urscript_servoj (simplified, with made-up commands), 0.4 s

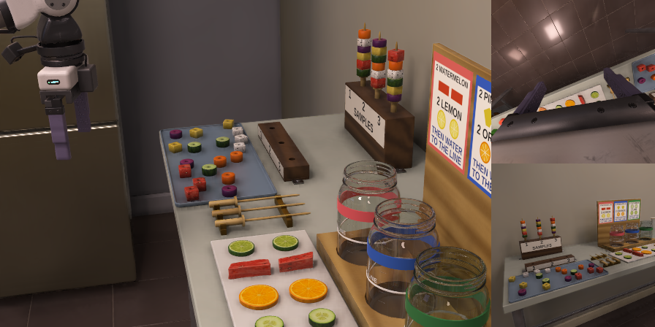R joints 89 111 -68 109 -63 102 -153, 601 -204 253, 1 0 -100, 0 100 0, 110. Torso joints 624. Base. Camera 937 -1243 643, -6 92 -39, 100 5 -4
servoj([1.5580, 1.9318, -1.1953, 1.9017, -1.0981, 1.7799, -2.6780])
rq_move(0)
set_torso([0.624])
set_base([0.000, 0.000, 0.0000])

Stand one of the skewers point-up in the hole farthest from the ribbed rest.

servoj([1.5624, 1.9315, -1.1920, 1.9031, -1.0964, 1.7814, -2.6797])
set_base([0.082, 0.019, 0.0017])
